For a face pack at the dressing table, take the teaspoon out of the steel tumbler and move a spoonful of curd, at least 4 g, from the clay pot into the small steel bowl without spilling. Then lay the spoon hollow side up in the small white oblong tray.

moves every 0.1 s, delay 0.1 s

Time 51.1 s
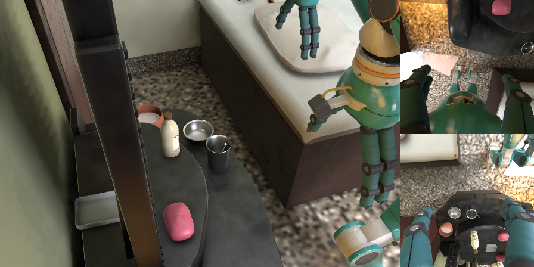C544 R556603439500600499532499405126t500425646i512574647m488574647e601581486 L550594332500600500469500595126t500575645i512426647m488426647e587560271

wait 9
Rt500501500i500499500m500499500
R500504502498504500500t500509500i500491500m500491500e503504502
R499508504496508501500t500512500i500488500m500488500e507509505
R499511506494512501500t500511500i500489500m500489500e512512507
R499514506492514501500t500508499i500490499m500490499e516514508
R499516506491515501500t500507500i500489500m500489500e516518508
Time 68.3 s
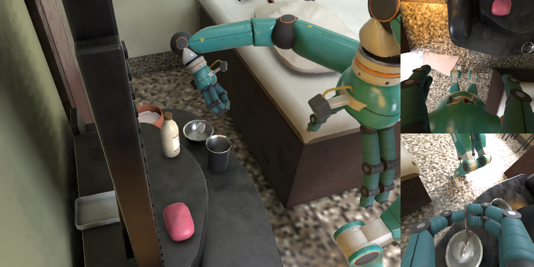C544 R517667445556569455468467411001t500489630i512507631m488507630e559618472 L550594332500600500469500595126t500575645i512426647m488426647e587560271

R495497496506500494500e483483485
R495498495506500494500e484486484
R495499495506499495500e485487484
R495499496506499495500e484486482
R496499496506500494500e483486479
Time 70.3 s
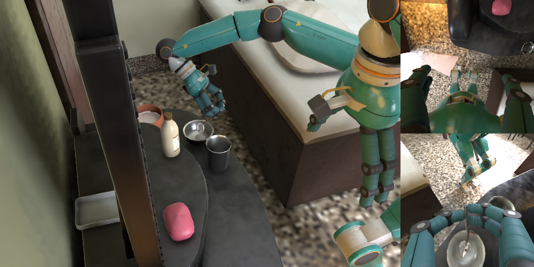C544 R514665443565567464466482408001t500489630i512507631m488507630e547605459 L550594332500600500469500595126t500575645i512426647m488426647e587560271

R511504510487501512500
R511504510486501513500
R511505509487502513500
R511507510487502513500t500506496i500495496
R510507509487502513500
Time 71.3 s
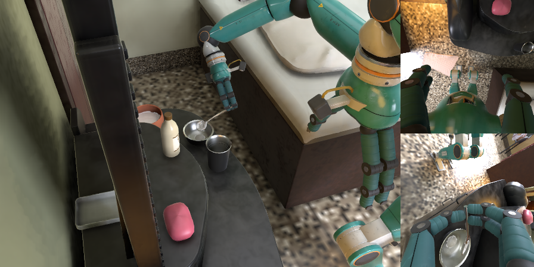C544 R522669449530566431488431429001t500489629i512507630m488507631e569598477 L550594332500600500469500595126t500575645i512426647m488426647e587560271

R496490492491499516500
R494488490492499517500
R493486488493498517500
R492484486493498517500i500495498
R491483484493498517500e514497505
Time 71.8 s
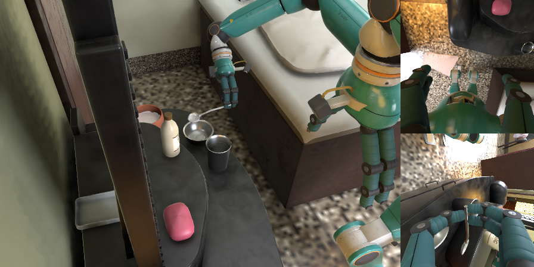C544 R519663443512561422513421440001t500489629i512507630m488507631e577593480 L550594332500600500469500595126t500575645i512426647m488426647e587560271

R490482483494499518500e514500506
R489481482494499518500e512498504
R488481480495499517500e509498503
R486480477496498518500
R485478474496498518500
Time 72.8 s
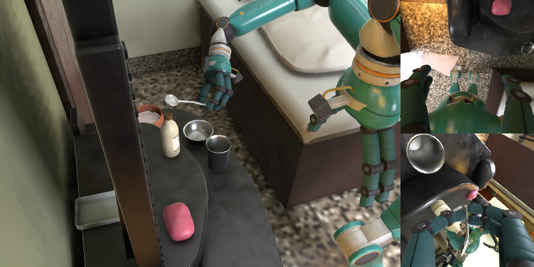C544 R503641415484549414561437452001t500489629i512507630m488507631e584592482 L550594332500600500469500595126t500575645i512426647m488426647e587560271

R490498456506501491500
R493503460507503487500
R495506463508505485500
R495508465508506485500
R495509467507508485500
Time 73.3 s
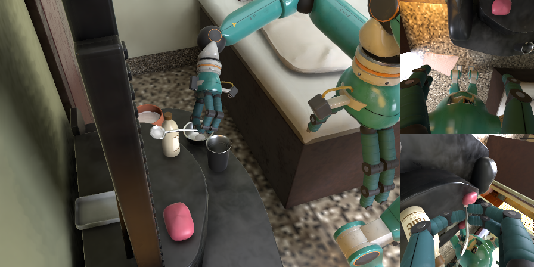C544 R499642393492562422545432442001t500489629i512507630m488507631e570594476 L550594332500600500469500595126t500575645i512426647m488426647e587560271

R495510469506509485500
R496510470506510486500
R495511470505511487500e478501481
R493512471505512487500
R491511472504512488500
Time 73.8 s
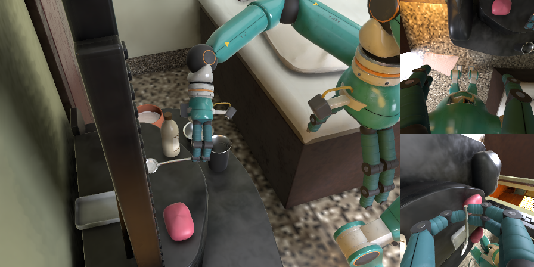C544 R497648376497572430515431429001t500489629i512507630m488507631e556596466 L550594332500600500469500595126t500575645i512426647m488426647e587560271

R489512475502511491500
R487512478500510493500
R487510483500508495500
R490507488500506496500
R495503494
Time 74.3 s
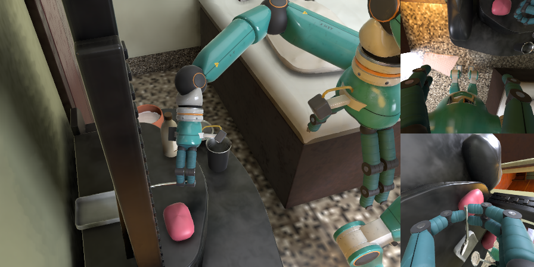C544 R490654364496574433490433426001t500489629i512507630m488507631e545599455 L550594332500600500469500595126t500575645i512426647m488426647e587560272

hold
hold
R497500498498503501500
R492501495497506502500
R488503494497506503500
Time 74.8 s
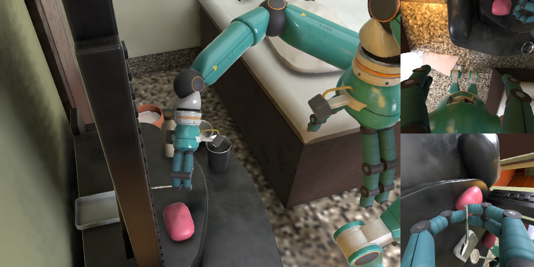C544 R488655363493573432487432428001t500489629i512507630m488507631e544599454 L550594332500600500469500595126t500575645i512426647m488426647e587560271

R486505494498505503500
R484507496501503503500
R484509498504500504500
R484510500506498505500
R485510501507496505500i500496499m500495498
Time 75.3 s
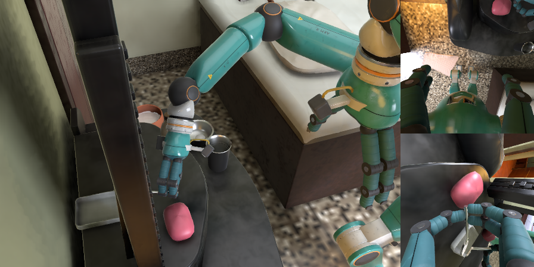C544 R480658361485573434488432428001t500489629i512507630m488507631e542600451 L550594332500600500469500595126t500575645i512426647m488426647e587560271

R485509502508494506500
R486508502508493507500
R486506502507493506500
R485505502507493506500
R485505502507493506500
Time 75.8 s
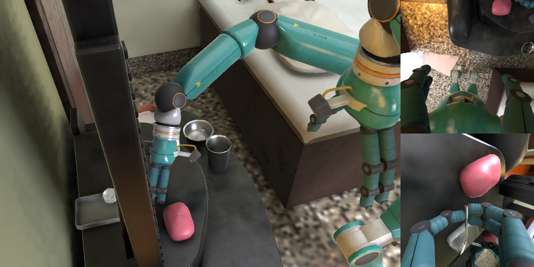C544 R472662362484580442504442419001t500489629i512508631m488507631e538602444 L550594332500600500469500595126t500575645i512426647m488426647e587560271

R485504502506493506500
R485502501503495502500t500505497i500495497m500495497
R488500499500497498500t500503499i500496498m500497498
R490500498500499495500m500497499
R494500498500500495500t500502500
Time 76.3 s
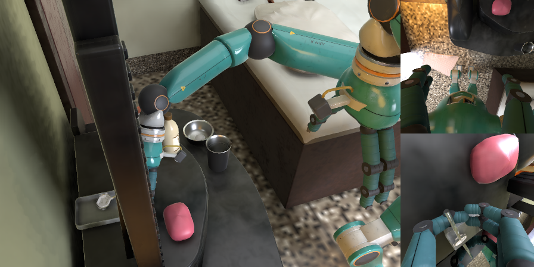C544 R465664362487583446514447416000t500494626i512503629m488503629e534605437 L550594332500600500469500595126t500575645i512426647m488426647e587560271

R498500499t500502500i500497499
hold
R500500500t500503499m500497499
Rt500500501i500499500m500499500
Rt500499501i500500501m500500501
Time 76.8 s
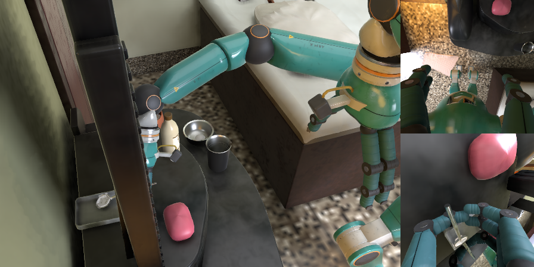C544 R464664362490583446512447416000t500494627i512503629m488503629e532606433 L550594332500600500469500595126t500575645i512426647m488426647e587560271

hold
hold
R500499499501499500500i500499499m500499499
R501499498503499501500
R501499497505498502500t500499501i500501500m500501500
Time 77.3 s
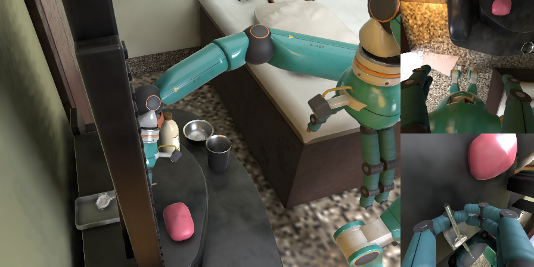C544 R464664362490584446513448416000t500493628i512503630m488503630e532606433 L550594332500600500469500595126t500575645i512426647m488426647e587560271

R501500497506497503500t500498501i500504500m500504500
R501501498508497504500t500492501i500510500m500510500
R501501498510496505500t500496501i500506500m500506500
R501501498511496505500t500492500i500510500m500510500
R501501497511496505500t500497500i500504500m500504500
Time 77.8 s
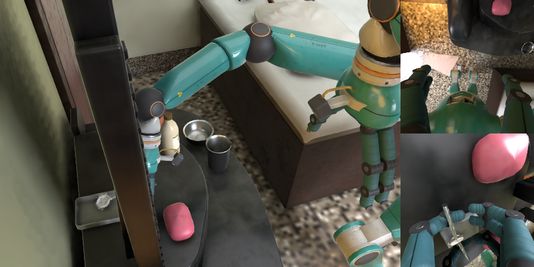C544 R464664361487590459521462410005t500488629i512510630m488510630e532602430 L550594332500600500469500595126t500575645i512426647m488426647e587560271

R501502497511495505500t500493500i500508500m500508500
R501502498512495506500t500497500i500503500m500503500
R501502498511496506500t500493501i500507501m500507501
R501502498510496505500t500497500i500503500m500503500
R500503498509497504500t500493500i500507500m500507500
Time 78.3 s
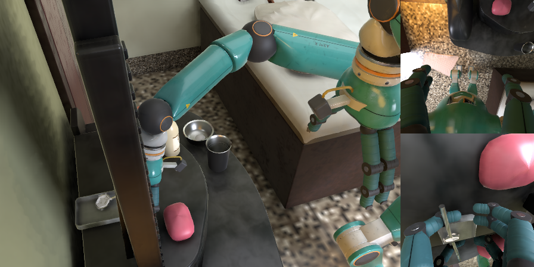C544 R465665360480595477531483406021t500480630i512519631m488518631e531598424 L550594332500600500469500595126t500575645i512426647m488426647e587560272

R500502498508497503500t500498500i500502500m500503500
R501502497506498502500t500494501i500506500m500506500
R501500497503499502500t500498500i500503500m500503500
R501500497t500493500i500507500m500507500
R500500497t500498500i500502500m500502500
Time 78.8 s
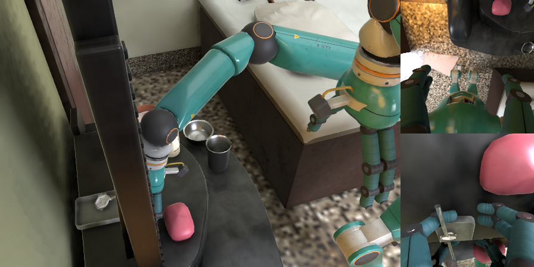C544 R465666359476596486535495407033t500474630i512525631m488525631e530597419 L550594332500600500469500595126t500575645i512426647m488426647e587560272

R500501496t500493500i500506500m500506500
R500500496t500498500i500502500m500502500
R500499498t500493503i500507503m500507503
R500498499t500499500i500502500m500502500
R500497499t500495505i500507506m500507506
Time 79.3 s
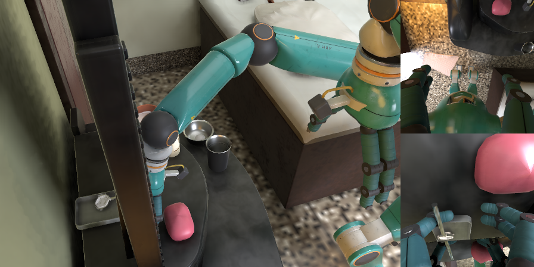C544 R465666357476596486535495407047t500467631i512531632m488532632e530597418 L550594332500600500469500595126t500575645i512426647m488426647e587560271

R500497498t500496504
R501498498t500494508i500505507m500504507
R501498499t500496504i500502503m500502503
R501498499t500494508i500504507m500504507
R501498499t500498502i500502502m500502502
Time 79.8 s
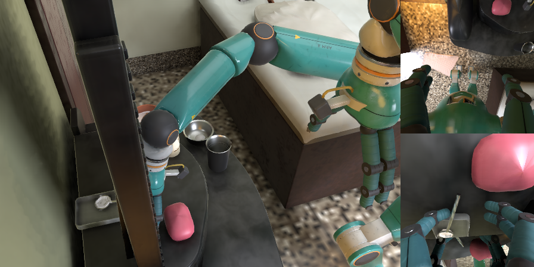C544 R465665357476596486535495407060t500461638i512538639m488538639e530596418 L550594332500600500469500595126t500575645i512426647m488426647e587560271

Rt500495506i500504506m500504506
R501498499t500499502i500502503m500502503
Rt500495503i500507504m500507504
R501498499t500499501i500502502m500502502
R501498499t500493501i500506501m500507501
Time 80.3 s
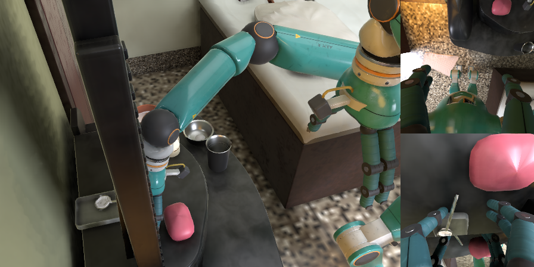C544 R466664356476596486535495407075t500454645i512546646m488546646e530596418 L550594332500600500469500595126t500575645i512426647m488426647e587560271

Rt500495501i500504501
R500499499
hold
hold
hold
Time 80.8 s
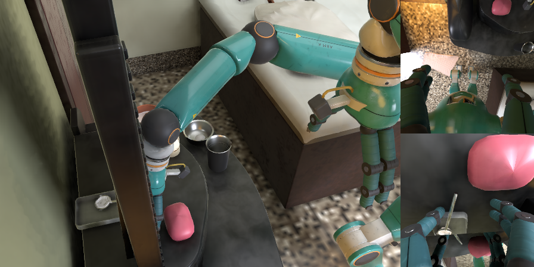C544 R466663356476596486535495407084t500449646i512550647m488550646e530596418 L550594332500600500469500595126t500575645i512426647m488426647e587560271

R502498500496500498500
R503495501492501496500
R504494503489502495500
R505493503487502494500
R507492503486502494500
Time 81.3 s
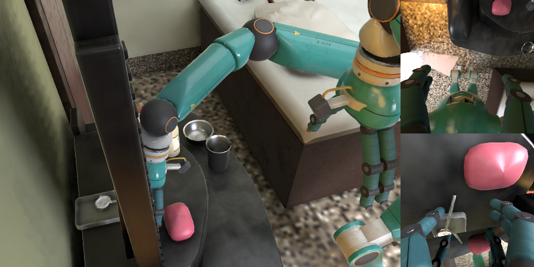C544 R467661356481595474533481407084t500449646i512550647m488550646e531596422 L550594332500600500469500595126t500575645i512426647m488426647e587560271

R510492503486502494500
R515494503489502495500
R519496502492501497500
R521499499
R520501497498500499500
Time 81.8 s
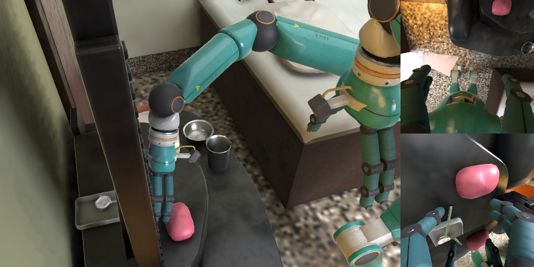C544 R476658357488589456528461412084t500449646i512550647m488550646e535597436 L550594332500600500469500595126t500575645i512426647m488426647e587560271

R516500493e503494504 Le500500500
R511501491
R505500490
R501501491
hold
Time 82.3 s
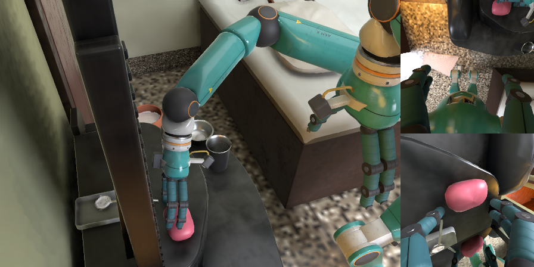C544 R481658353488589456528460413084t500449646i512550647m488550646e535596436 L550594332500600500469500595126t500575645i512426647m488426647e587560271

hold
R500499500
hold
hold
R497500499
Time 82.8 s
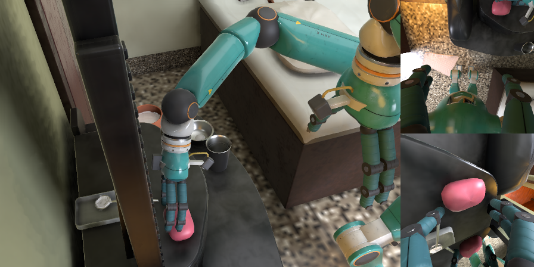C544 R481658352488589456528460413084t500449646i512550647m488550646e535596435 L550594332500600500469500595126t500575645i512426647m488426647e587560271

R494499499
R491499501
R489499502
R488500502
R488499502
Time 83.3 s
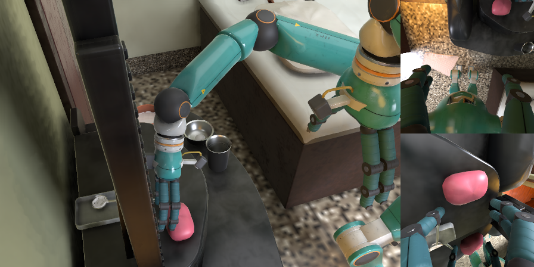C544 R477658352488589455528460413084t500449646i512550647m488550646e534597433 L550594332500600500469500595126t500575645i512426647m488426647e587560271

R488499503
R489500503
R492500502500501500500
R495500501
hold
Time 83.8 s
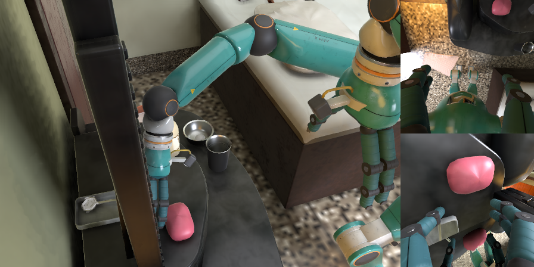C544 R472657353488589455527460413084t500449646i512550647m488550646e533598431 L550594332500600500469500595126t500575645i512426647m488426647e587560271

R499500500
hold
hold
R505498502500500501500
R510496504
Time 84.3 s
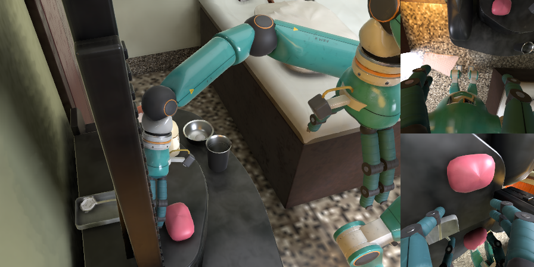C544 R471657353488589455527460413084t500449646i512550647m488550646e533598430 L550594332500600500469500595126t500575645i512426647m488426647e587560271

R516489506
R520483507
R525474508
R528469509
R527468509
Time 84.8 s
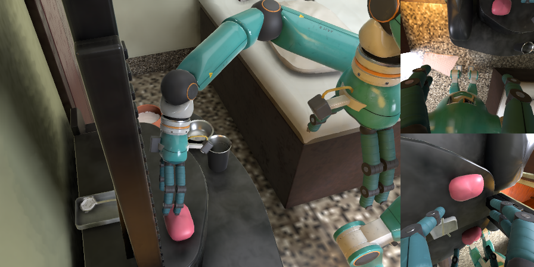C544 R484646357487589456528460413084t500449646i512550647m488550646e538592441 L550594332500600500469500595126t500575645i512426647m488426647e587560271

R523472507
R516480505
R510488503
hold
R501499500
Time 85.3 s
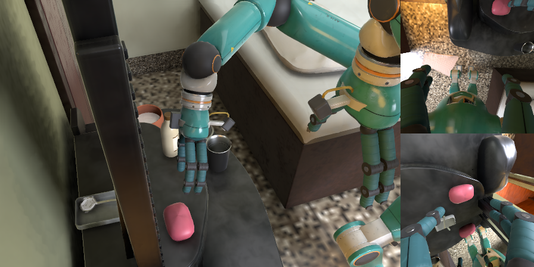C544 R491637360487589456528460413084t500449646i512550647m488550646e542588447 L550594332500600500469500595126t500575645i512426647m488426647e587560271

R500500500
hold
hold
hold
hold
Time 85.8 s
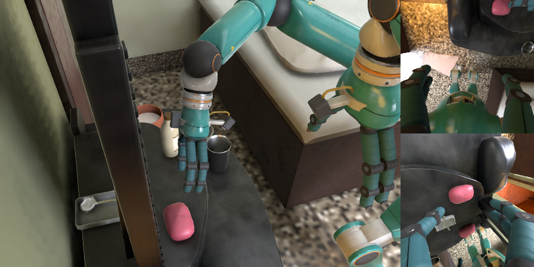C544 R491637360487589456528460413084t500449646i512550647m488550646e542588447 L550594332500600500469500595126t500575645i512426647m488426647e587560271

hold
hold
hold
hold
hold
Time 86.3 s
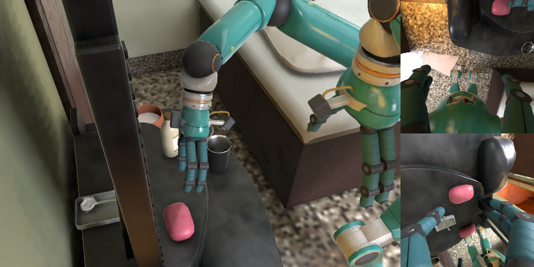C544 R491637360487589456528460413084t500449646i512550647m488550646e542588447 L550594332500600500469500595126t500575645i512426647m488426647e587560271

hold
hold
hold
hold
hold
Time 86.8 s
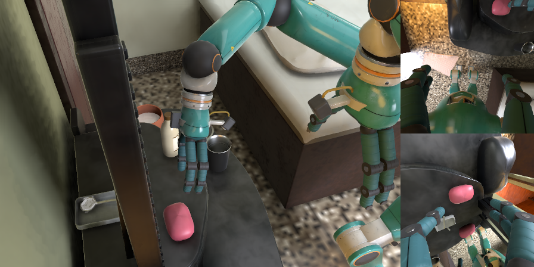C544 R491637360487589456528460413084t500449646i512550647m488550646e542588447 L550594332500600500469500595126t500575645i512426647m488426647e587560271

done
